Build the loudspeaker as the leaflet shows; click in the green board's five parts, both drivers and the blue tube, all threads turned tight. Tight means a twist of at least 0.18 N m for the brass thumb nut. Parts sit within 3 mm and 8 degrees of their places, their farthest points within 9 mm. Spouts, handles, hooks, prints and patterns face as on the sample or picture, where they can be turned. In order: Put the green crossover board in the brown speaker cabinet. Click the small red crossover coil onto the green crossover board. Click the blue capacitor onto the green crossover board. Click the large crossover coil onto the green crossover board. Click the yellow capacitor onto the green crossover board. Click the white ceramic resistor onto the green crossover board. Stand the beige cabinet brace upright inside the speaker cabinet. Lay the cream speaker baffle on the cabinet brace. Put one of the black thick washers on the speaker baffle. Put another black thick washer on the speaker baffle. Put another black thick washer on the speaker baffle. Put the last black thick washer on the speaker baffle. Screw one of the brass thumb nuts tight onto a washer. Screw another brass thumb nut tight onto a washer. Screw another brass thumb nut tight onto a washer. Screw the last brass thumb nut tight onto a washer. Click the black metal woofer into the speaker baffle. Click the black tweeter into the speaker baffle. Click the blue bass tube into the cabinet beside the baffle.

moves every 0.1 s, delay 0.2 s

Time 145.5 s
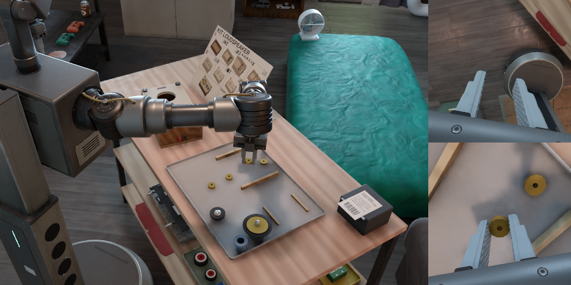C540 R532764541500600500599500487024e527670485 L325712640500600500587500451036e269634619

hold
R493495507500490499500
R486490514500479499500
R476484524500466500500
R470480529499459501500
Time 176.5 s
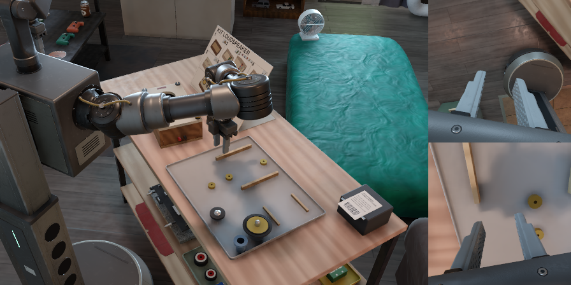C540 R507749541500600500561501421039e526660486 L325712640500600500587500451036e269634619

R510530480500474499500e499525480
R505519489500486499500e499516490
R502509496
R500502499500498500500
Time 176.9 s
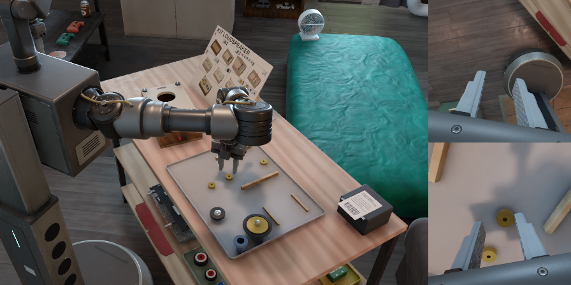C540 R514764528500600500594500467039e526671474 L325712640500600500587500451036e269633619

hold
hold
R500504500
R500508500
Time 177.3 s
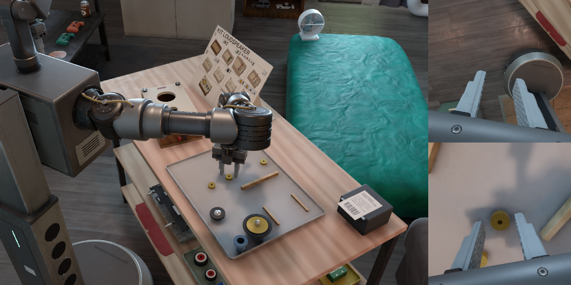C540 R515767527500600500596500473039e526673473 L325712640500600500587500451036e269634619

R500510500
R500508500
R500505500
hold
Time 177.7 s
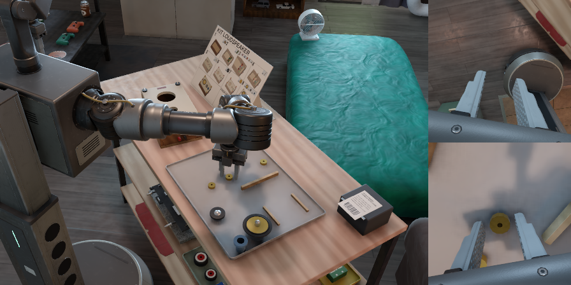C540 R515769527500600500596500473039e526673474 L325712640500600500587500451036e269634619

hold
R500500500500500500492
hold
R500500500500500500492
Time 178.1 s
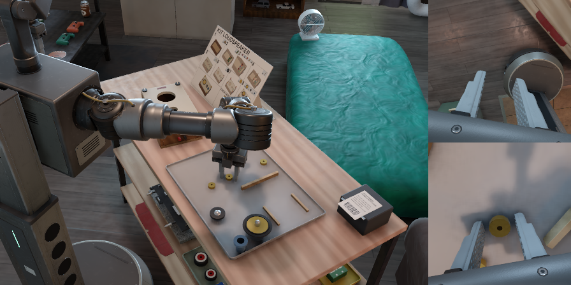C540 R515770527500600500596500473039e526674474 L325712640500600500587500451036e269634619

R500499500500500500492
R500499500500500500492
hold
R500499500500500500492
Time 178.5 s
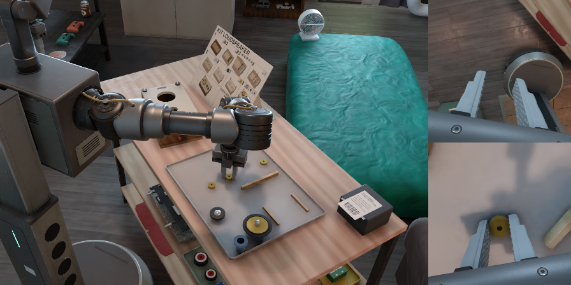C540 R515770527500600500596500473024e526674474 L325712640500600500587500451036e269634619

R500493500
R500486500500500500492
R500482500
R500483500
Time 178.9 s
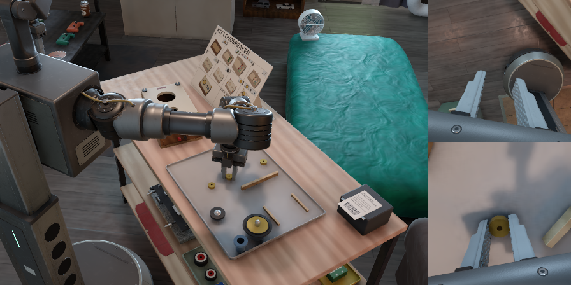C540 R515770527500600500596500473024e526674474 L325712640500600500587500451036e269634619

R500489500
hold
hold
hold
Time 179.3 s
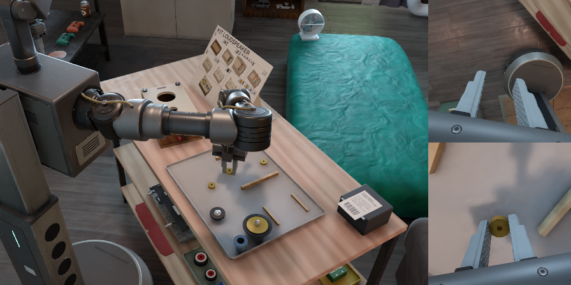C540 R515763527500600500596500473024e526672472 L325712640500600500587500451036e269634619

hold
hold
R499501500
hold
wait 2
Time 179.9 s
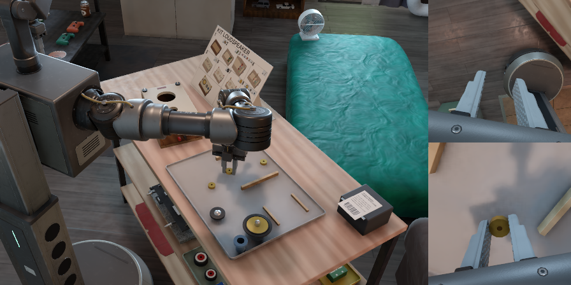C540 R515764527500600500596500473024e526672472 L325712640500600500587500451036e269634619

R493494508500494500500
R485487519500487500500
R474478534500478500500
R466472544500471500500
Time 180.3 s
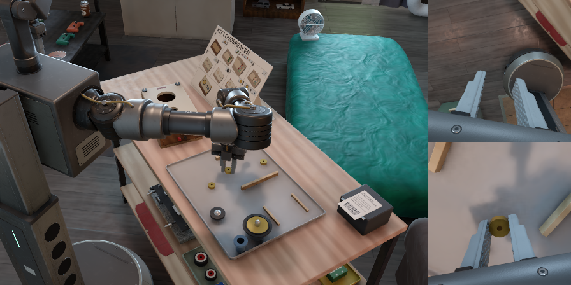C540 R514763528500600500597500475024e526672473 L325712640500600500587500451036e269634619

R461468550500466500500
R459466551500464500500
R458466551500464501500e486461567
R458467552500463501500e480457565
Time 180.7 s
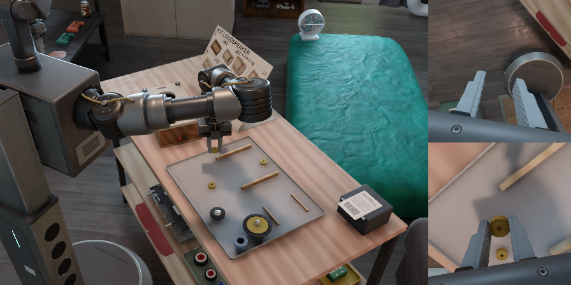C540 R500752545501600500599499517024e527664492 L325712640500600500587500451036e269634619

R458469552500463500500e475462563
R457472553500463500500e472471560
R456477555500462500500e468477560
R456483556500461501500e464483559
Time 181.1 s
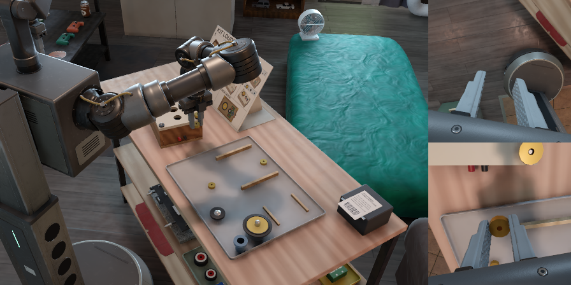C540 R485741563500600500582500557024e519649518 L325712640500600500587500451036e269634619

R455491557500460501500e460489559
R454496558501460500500
R454499558501460500500
R454499558501460500500
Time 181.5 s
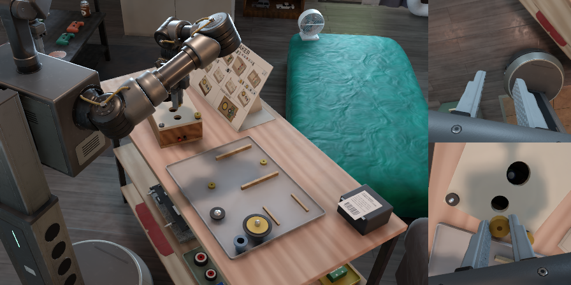C540 R467733584500600499542501591024e505642541 L325712640500600500587500451036e269633619

R455500558500460500500
R455500557501460500500
R456500556501460500500
R458500553501463500500
